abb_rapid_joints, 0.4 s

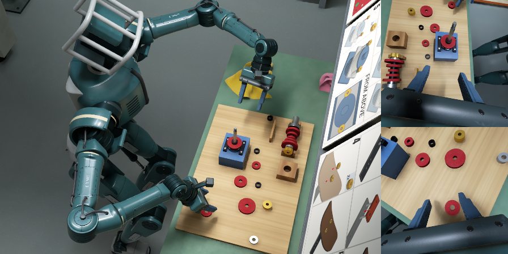R joints 112 85 -123 128 -103 48 15, 419 -289 924, 45 29 -84, 52 -85 -1, 60. L joints 96 28 -87 72 123 -83 116, 521 56 1039, -18 -51 -84, -95 32 1, 62. Torso joints 372. Base. Camera 558 -1147 2521, -13 58 -80, 99 16 -4
T_ROB_R: MoveAbsJ [112.2,84.9,-123.4,128.1,-103.1,48.0,15.2], vmax, fine, tool0;
T_ROB_R: g_MoveTo 60.1;
T_ROB_L: MoveAbsJ [95.8,28.0,-87.1,72.0,122.9,-82.5,115.6], vmax, fine, tool0;
T_ROB_L: g_MoveTo 62.4;
Set_torso [372.2];
Set_base [0.0,0.0,0.0];

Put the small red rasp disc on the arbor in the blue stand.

T_ROB_R: MoveAbsJ [111.2,86.9,-123.8,127.2,-102.8,47.3,11.4], vmax, fine, tool0;
